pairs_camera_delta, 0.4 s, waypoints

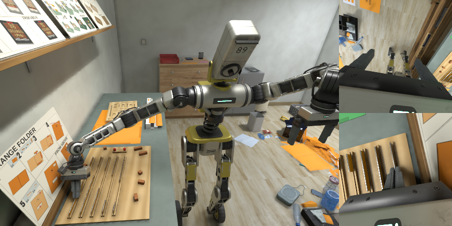R -420 368 823, 3 100 -3, -100 2 -7, 3. L 477 93 633, -2 88 48, -99 4 -12, 110. Base. Camera 1603, 2 -88 -48

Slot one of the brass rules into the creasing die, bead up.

R: position x=+3 y=-65 z=+11 rotation rx=+0.2 ry=+5.1 rz=+2.6 grip=-3 | L: position x=+0 y=+0 z=+0 | base forward=+0 left=+0 turn_left=+0.0
